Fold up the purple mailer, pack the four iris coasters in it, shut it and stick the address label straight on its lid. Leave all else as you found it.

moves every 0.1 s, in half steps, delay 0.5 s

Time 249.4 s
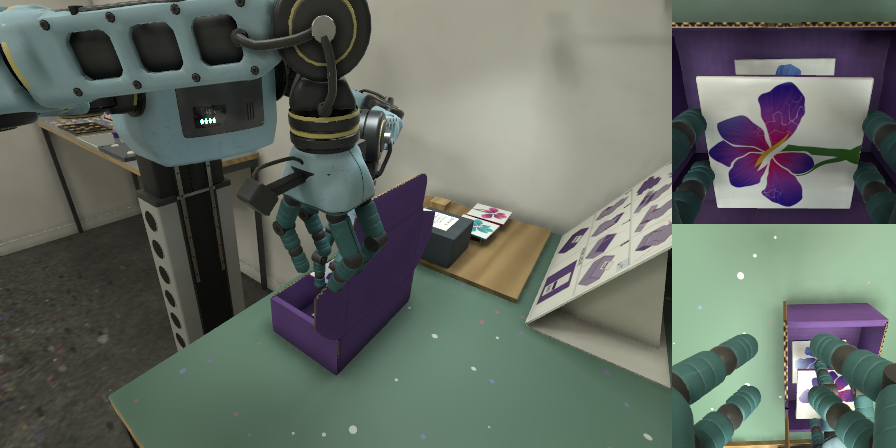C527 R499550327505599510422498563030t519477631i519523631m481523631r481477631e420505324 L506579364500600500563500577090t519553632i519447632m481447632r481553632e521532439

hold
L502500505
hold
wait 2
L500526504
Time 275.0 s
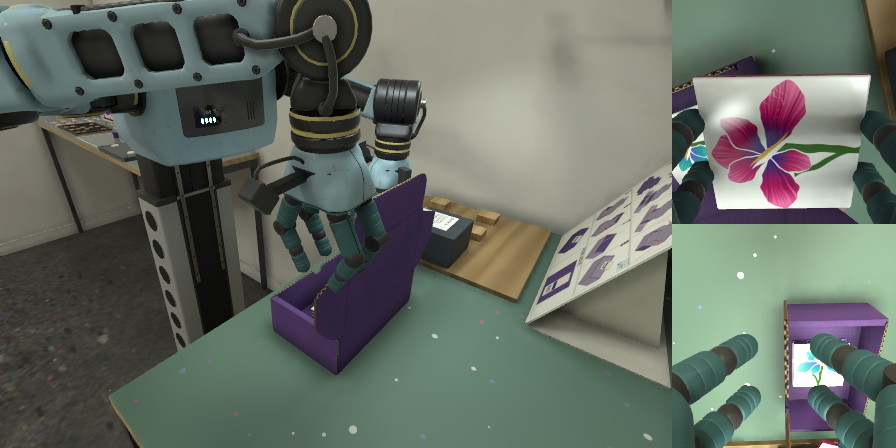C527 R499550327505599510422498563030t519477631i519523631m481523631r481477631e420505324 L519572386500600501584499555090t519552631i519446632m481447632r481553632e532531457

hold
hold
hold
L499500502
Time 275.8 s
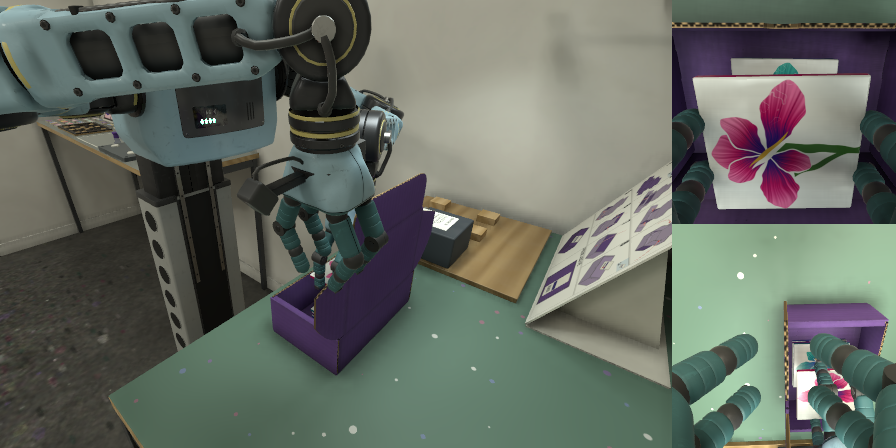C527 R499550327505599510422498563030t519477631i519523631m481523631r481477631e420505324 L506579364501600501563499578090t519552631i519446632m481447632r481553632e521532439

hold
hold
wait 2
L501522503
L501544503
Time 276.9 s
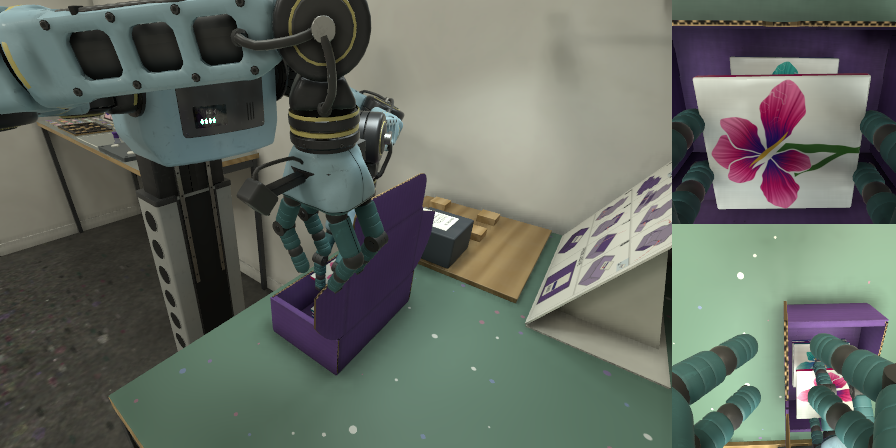C527 R498550327505599510422498563030t519477631i519523631m481523631r481477631e420505324 L507581364501600500563499578090t519552631i519446632m481447632r481553632e520534439

L499526504
hold
hold
hold
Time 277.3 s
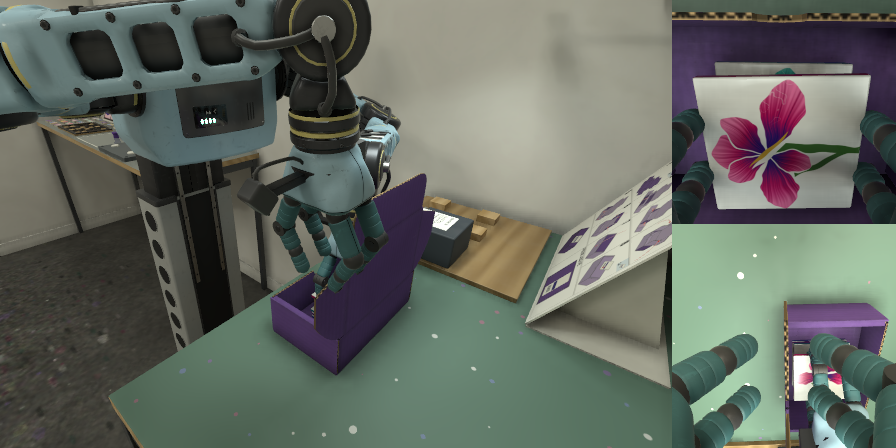C527 R499550327505599510422498563030t519477631i519523631m481523631r481477631e420505324 L507591364500600500563499578090t519552631i519446632m481447632r481553632e519538440

hold
Lt500490501i500516501m500514501r500486501
Lt500497501i500505501m500505501r500495501
Lt500501500i500499500m500499500r500501500
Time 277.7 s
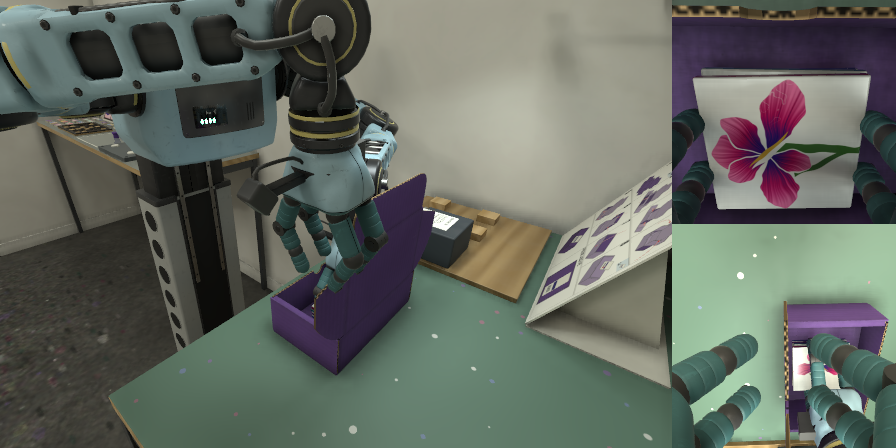C527 R498550327505599510422498563030t519477631i519523631m481523631r481477631e420505324 L507595364501600500563499578090t519552631i519446632m481447632r481553632e518539440

Lt500503500i500497500m500497500r500503500
Lt500505500i500495500m500495500r500505500
Lt500508500i500494500m500493500r500507500
Lt500506500i500496500m500496500r500504500
Lt500503500i500499500
hold
L501496503t500499500
L499490502
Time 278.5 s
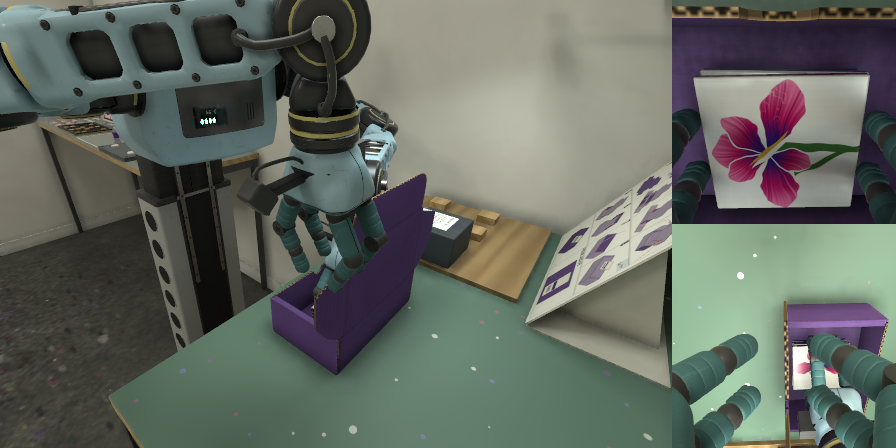C527 R498550327505599510422498563030t519477631i519523631m481523631r481477631e420505324 L507595364501600500563500578101t519558631i519441631m481442632r481558632e518539440

L499478502
L499470504
L500474504
hold
hold
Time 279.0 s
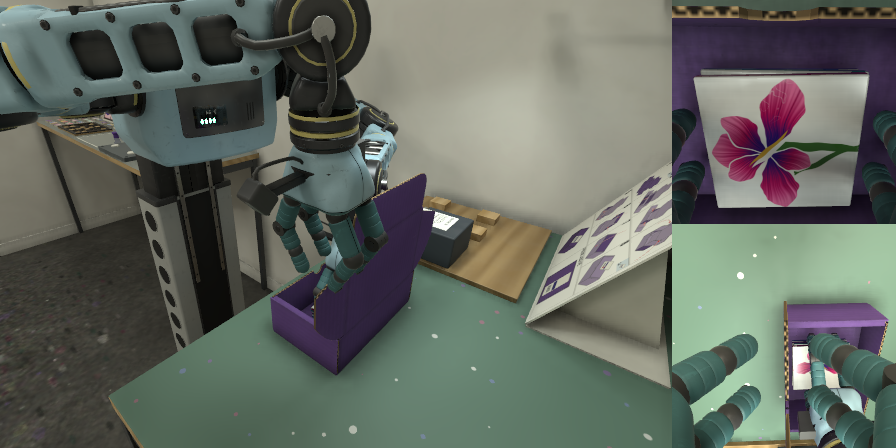C527 R498550327505599510422498563030t519477631i519523631m481523631r481477631e420505324 L507595364501600500563500578104t519560631i519440631m481440632r481560632e518539440

L499498502
hold
hold
L496462509499502502500t500488500i500511500m500510500r500489500
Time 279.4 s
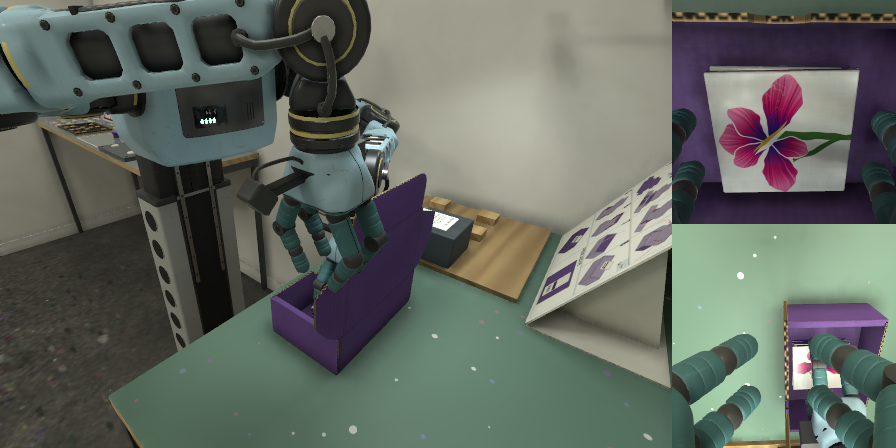C527 R498550327505599510422498563030t519477631i519523631m481523631r481477631e420505324 L507591364501600500563500578104t519560631i519440631m481440632r481560632e519538440

L493426519499506502500e520470508
L497396540500522500500t500489499i500511499m500510499r500490499
L506390560500540500500t500489499i500510499m500509499r500490499
L521392573500558500500t500488500i500511500m500510500r500490500e552446553
L535400576499572502500t500487500i500512500m500511500r500489500e554438560
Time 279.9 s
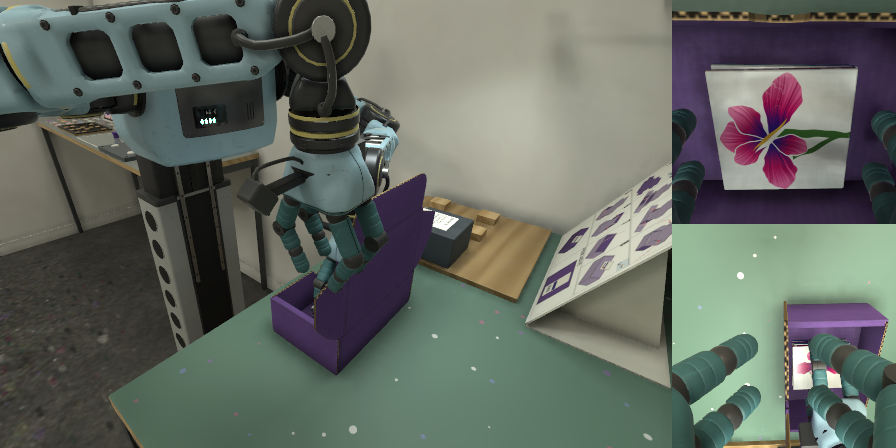C527 R498550327505599510422497563030t519477631i519523631m481523631r481477631e420505324 L507590364500600500563500578101t519558631i519441632m481441632r481559632e519537440

L548414564499582504500t500487500i500512500m500512500r500488500
L559432551497588503500t500488500i500512500m500511500r500489500
L570444540496594505500t500489500i500512500m500511500r500488500
L577450532494598504500t500495500i500512500m500512500r500488500
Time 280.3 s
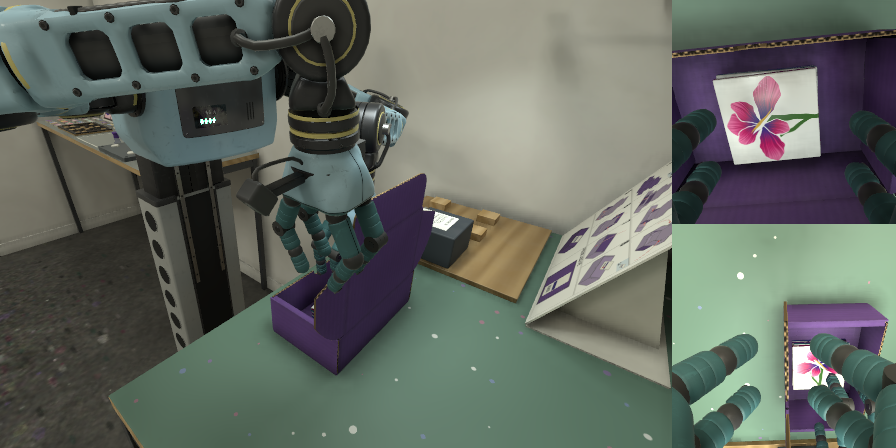C527 R498550327505599510422497563030t519477631i519523631m481523631r481477631e420505324 L508573372500600499576500565071t519542631i519455631m481453631r481545631e526530446

L581452529491600505500t500496500i500505500m500511500r500495500
L582454528491602505500i500505500m500506500r500494500
L582456528491602505500t500499500m500502499r500498499
L578458526491598505500t500496499i500508498m500506498r500492498
